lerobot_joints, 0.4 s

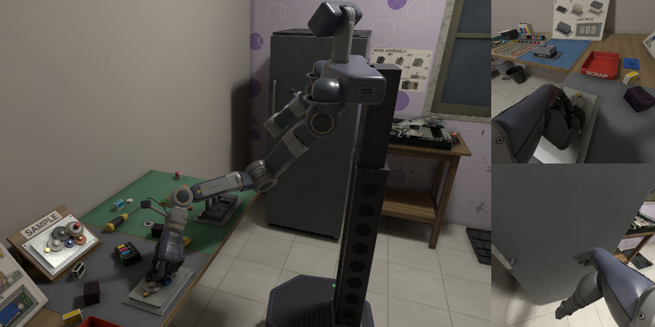R joints 36 50 71 85 -35 -55 31, 180 -765 136, 40 -36 -84, -67 -75 0, 96, tips 15 -12 123, 21 106 124, 4 106 125, -13 107 122, -28 104 102. L joints -3 42 54 59 -72 -59 104, 531 547 32, 42 27 -87, 54 -84 0, 6, tips 18 -31 107, 18 -61 107, 7 -44 68, -10 -41 60, -22 -41 55. Torso joints 633. Base. Camera 130 1273 733, 16 -90 -40, -98 -18 1
{"right_j1.pos": 36.1, "right_j2.pos": 49.9, "right_j3.pos": 70.9, "right_j4.pos": 84.8, "right_j5.pos": -35.4, "right_j6.pos": -54.8, "right_j7.pos": 30.7, "right_grip.pos": 100, "right_thumb_x.pos": 14.9, "right_thumb_y.pos": -12.1, "right_thumb_z.pos": 123.1, "right_index_x.pos": 21.1, "right_index_y.pos": 105.7, "right_index_z.pos": 124.2, "right_middle_x.pos": 4.0, "right_middle_y.pos": 106.3, "right_middle_z.pos": 125.3, "right_ring_x.pos": -12.5, "right_ring_y.pos": 106.7, "right_ring_z.pos": 121.6, "right_little_x.pos": -28.1, "right_little_y.pos": 104.4, "right_little_z.pos": 102.2, "left_j1.pos": -3.0, "left_j2.pos": 42.3, "left_j3.pos": 54.3, "left_j4.pos": 58.7, "left_j5.pos": -71.9, "left_j6.pos": -58.7, "left_j7.pos": 103.7, "left_grip.pos": 6, "left_thumb_x.pos": 18.4, "left_thumb_y.pos": -31.5, "left_thumb_z.pos": 106.6, "left_index_x.pos": 18.0, "left_index_y.pos": -61.0, "left_index_z.pos": 107.4, "left_middle_x.pos": 6.7, "left_middle_y.pos": -43.6, "left_middle_z.pos": 68.1, "left_ring_x.pos": -10.3, "left_ring_y.pos": -41.0, "left_ring_z.pos": 59.9, "left_little_x.pos": -21.6, "left_little_y.pos": -40.6, "left_little_z.pos": 54.9, "t1.pos": 633.5, "forward.pos": 0.0, "left.pos": 0.0, "turn_left.pos": 0.0}

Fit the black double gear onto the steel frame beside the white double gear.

{"right_j1.pos": 36.1, "right_j2.pos": 49.9, "right_j3.pos": 70.9, "right_j4.pos": 84.8, "right_j5.pos": -35.4, "right_j6.pos": -54.8, "right_j7.pos": 30.7, "right_grip.pos": 100, "right_thumb_x.pos": 14.9, "right_thumb_y.pos": -12.0, "right_thumb_z.pos": 123.1, "right_index_x.pos": 21.1, "right_index_y.pos": 105.6, "right_index_z.pos": 124.3, "right_middle_x.pos": 3.9, "right_middle_y.pos": 106.3, "right_middle_z.pos": 125.3, "right_ring_x.pos": -12.6, "right_ring_y.pos": 106.7, "right_ring_z.pos": 121.6, "right_little_x.pos": -28.2, "right_little_y.pos": 104.3, "right_little_z.pos": 102.2, "left_j1.pos": -3.0, "left_j2.pos": 42.2, "left_j3.pos": 54.3, "left_j4.pos": 58.7, "left_j5.pos": -71.9, "left_j6.pos": -58.7, "left_j7.pos": 103.8, "left_grip.pos": 12, "left_thumb_x.pos": 18.4, "left_thumb_y.pos": -27.3, "left_thumb_z.pos": 106.7, "left_index_x.pos": 18.0, "left_index_y.pos": -65.2, "left_index_z.pos": 107.6, "left_middle_x.pos": 6.7, "left_middle_y.pos": -43.6, "left_middle_z.pos": 67.4, "left_ring_x.pos": -10.4, "left_ring_y.pos": -41.1, "left_ring_z.pos": 59.7, "left_little_x.pos": -21.2, "left_little_y.pos": -40.6, "left_little_z.pos": 55.1, "t1.pos": 633.4, "forward.pos": 0.0, "left.pos": 0.0, "turn_left.pos": 0.0}
